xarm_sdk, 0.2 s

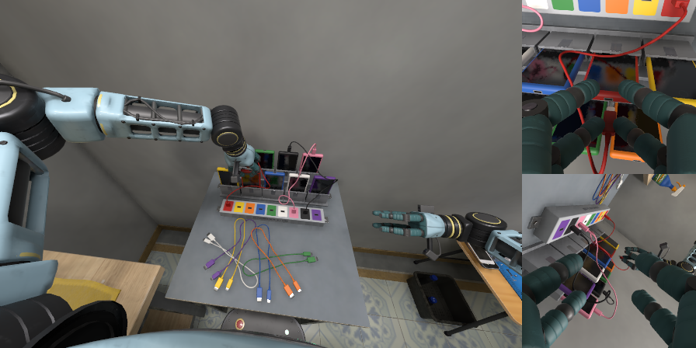R 411 -311 148, 9 97 -21, -58 22 78, 42, tips 19 -29 131, 19 29 132, -19 29 131, -19 -29 131. L 521 105 198, 33 -10 -94, -3 99 -11, 14, tips 19 15 131, 19 -15 131, -19 -11 130, -19 12 130. Base. Camera 131 8 619, 66 9 -75, 13 -99 0
right.set_servo_cartesian([411.0, -310.5, 147.7, 104.8, 36.0, -176.5])
right.set_gripper_position(322)
right.move_thumb(18.6, -29.1, 131.2)
right.move_index(18.6, 29.4, 131.5)
right.move_middle(-18.6, 28.7, 131.3)
right.move_ring(-18.6, -29.1, 131.0)
left.set_servo_cartesian([520.8, 105.0, 198.4, -173.0, 19.1, -176.3])
left.set_gripper_position(110)
left.move_thumb(18.5, 15.2, 130.9)
left.move_index(18.6, -15.4, 131.2)
left.move_middle(-18.6, -11.2, 130.0)
left.move_ring(-18.6, 11.6, 130.2)
base.move(0.0, 0.0, 0.0)

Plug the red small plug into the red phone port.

right.set_servo_cartesian([411.2, -310.4, 147.6, 104.8, 36.0, -176.4])
right.move_thumb(18.6, -29.5, 131.1)
right.move_index(18.6, 29.5, 131.5)
right.move_middle(-18.6, 29.5, 131.2)
right.move_ring(-18.6, -29.2, 130.9)
left.set_servo_cartesian([528.7, 99.0, 191.0, -174.0, 19.9, -176.3])
left.set_gripper_position(112)
left.move_thumb(18.5, 15.4, 131.6)
left.move_middle(-18.6, 10.3, 118.3)
left.move_ring(-18.6, -10.4, 118.2)
